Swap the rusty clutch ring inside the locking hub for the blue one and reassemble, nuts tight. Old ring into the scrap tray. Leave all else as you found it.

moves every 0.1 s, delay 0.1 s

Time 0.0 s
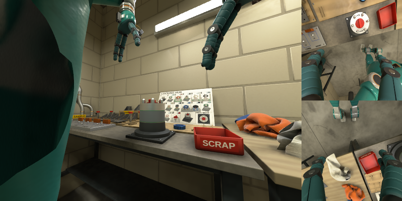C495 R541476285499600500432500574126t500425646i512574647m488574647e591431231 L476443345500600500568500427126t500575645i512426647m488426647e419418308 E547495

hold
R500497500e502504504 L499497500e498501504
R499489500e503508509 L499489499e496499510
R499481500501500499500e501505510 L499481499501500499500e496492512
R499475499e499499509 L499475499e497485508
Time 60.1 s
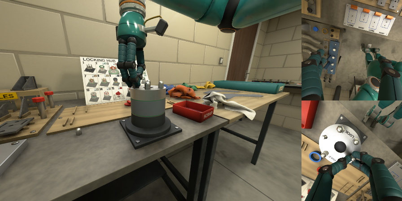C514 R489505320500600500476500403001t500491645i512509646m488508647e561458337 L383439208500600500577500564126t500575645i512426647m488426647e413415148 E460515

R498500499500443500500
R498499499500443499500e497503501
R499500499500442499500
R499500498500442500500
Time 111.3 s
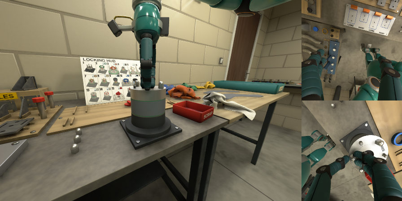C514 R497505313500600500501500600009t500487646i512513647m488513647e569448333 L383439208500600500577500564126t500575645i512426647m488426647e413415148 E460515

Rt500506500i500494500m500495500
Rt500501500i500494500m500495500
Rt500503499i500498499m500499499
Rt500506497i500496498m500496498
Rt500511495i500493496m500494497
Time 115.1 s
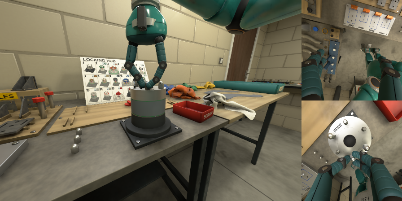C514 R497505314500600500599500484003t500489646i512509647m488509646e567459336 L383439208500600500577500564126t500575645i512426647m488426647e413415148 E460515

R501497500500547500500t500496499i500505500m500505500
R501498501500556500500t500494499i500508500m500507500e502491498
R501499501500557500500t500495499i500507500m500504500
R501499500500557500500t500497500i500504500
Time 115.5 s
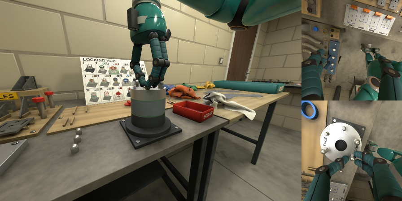C514 R497504314500600500566500425014t500484645i512515647m488515646e568456336 L383439208500600500577500564126t500575645i512426647m488426647e413415148 E460515

R501500500500557500500i500501500
R501501500500558501500t500501501
R500500500500558501500e503493498
R500499500500557500500
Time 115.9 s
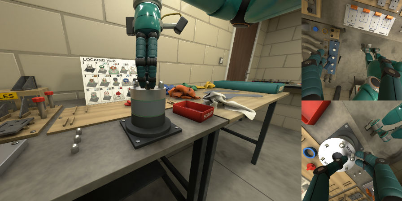C514 R498504314500600500484500401017t500482646i512517647m488516646e569455335 L383439208500600500577500564126t500575645i512426647m488426647e413415148 E460515

R501500500500557500500
R501501499500558500500
R501500499500558500500
R500499499500558501500e502492498
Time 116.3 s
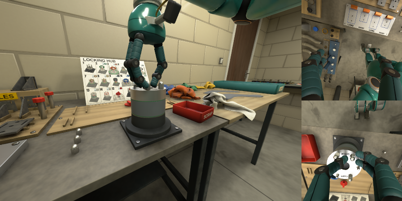C514 R498505314500600500414501448017t500483646i512517647m488516646e569453334 L383439208500600500577500564126t500575645i512426647m488426647e413415148 E460515

R500500499500557501500
R500500499500557500500
R500499499500558500500
R500500499500558500500
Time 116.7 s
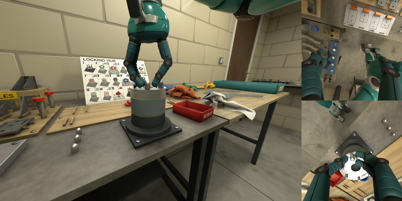C514 R498504314500600500405500532017t500483646i512517647m488516646e569450334 L383439208500600500577500564126t500575645i512426647m488426647e413415148 E460515

R499501499500557501500
R499500499500557501500e502494499
R499499500500558500500
R499500500500558500500
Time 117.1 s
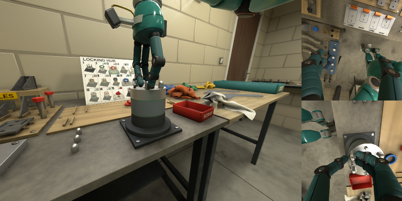C514 R498504313500600500464500593017t500483646i512517647m488516646e569449333 L383439208500600500577500564126t500575645i512426647m488426647e413415148 E460515

R499502500500558500500
R499502500500557501500e500496500
R499502500500553501500t500505500i500496500m500497501
R499501500500534500500t500506500i500495500m500496501
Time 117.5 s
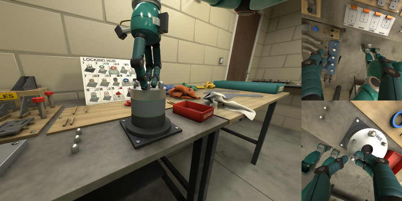C514 R497505313500600500547500588016t500483646i512517647m488516646e569448333 L383439208500600500577500564126t500575645i512426647m488426647e413415148 E460515

R499501500500512500500t500506499i500495500m500496500
Rt500506500i500495500m500494500
Rt500506500i500495500m500494500
Rt500501500i500495500
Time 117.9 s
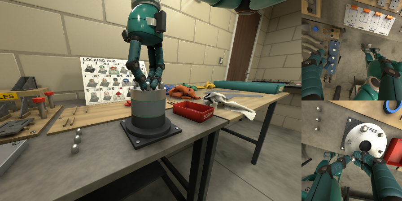C514 R497505313500600500564500577005t500489646i512511647m488511647e569447333 L383439208500600500577500564126t500575645i512426647m488426647e413415148 E460515

Rt500499499i500499500m500493499
Rt500506497i500497498m500496498
Rt500511496i500495497m500494497
R500500499t500513495i500494497
R500500500500496500500t500510496i500496498
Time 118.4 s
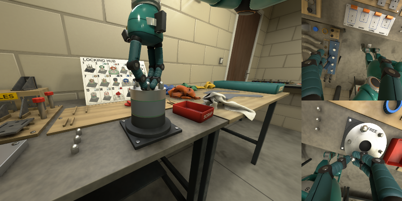C514 R497505313500600500564500577001t500490646i512509646m488509647e569447333 L383439208500600500577500564126t500575645i512426647m488426647e413415148 E460515

R501500500500476500500i500495498
R502499500500454500500e501500500
R502499500500444500500i500494498m500494497
R502500500500443500500t500510496m500493497
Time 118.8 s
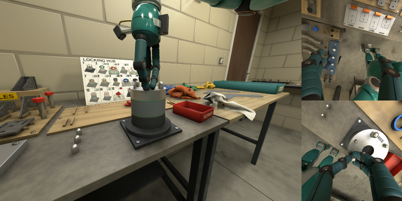C514 R497505313500600500522500597001t500491646i512510646m488509647e569448333 L383439208500600500577500564126t500575645i512426647m488426647e413415148 E460515

R502500501500443500500i500493497
R501499501500442499500t500511495m500492496
R501499501500442499500e500502501
R501500502500443500500
